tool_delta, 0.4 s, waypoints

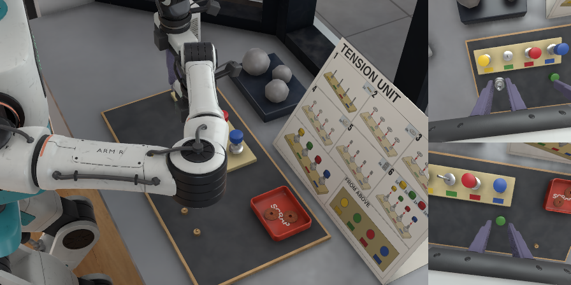R -25 982 882, 0 100 1, 46 1 -89, 42. L -79 951 1067, -1 100 0, 46 1 -89, 31. Base. Camera 1066, 0 73 68, 100 -1 0

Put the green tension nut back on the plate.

R498503532499499499500 L558533513499501501497 B500500500
